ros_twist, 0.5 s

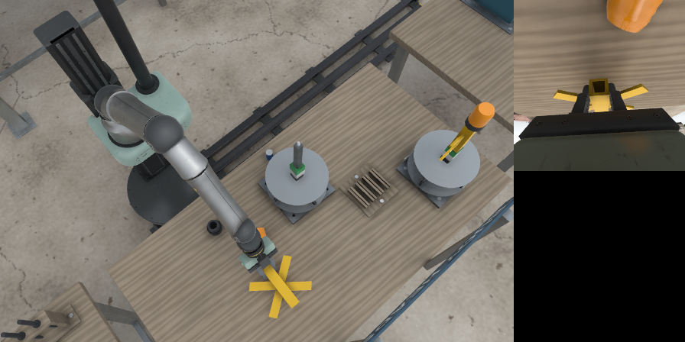R 735 49 769, 49 -2 -87, 4 100 0, 32. Base. Camera 958 -67 2178, -34 21 -92, 64 76 -7

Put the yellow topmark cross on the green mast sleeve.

twist: {linear: {x: -0.048, y: 0.051, z: 0.105}, angular: {x: -0.05, y: 0.32, z: 0.66}}
gripper: {position: 0.022}
cmd_vel: {linear: {x: 0.000, y: 0.000}, angular: {z: 0.000}}
